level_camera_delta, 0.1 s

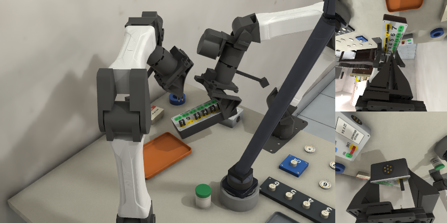R 116 733 1003, -38 91 -17, 33 -3 -94, 70. L -7 639 954, 59 76 27, -35 -7 94, 5. Camera 846, -3 59 81, 100 6 0

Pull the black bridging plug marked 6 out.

R501501501500500500490 L500499500500500500495
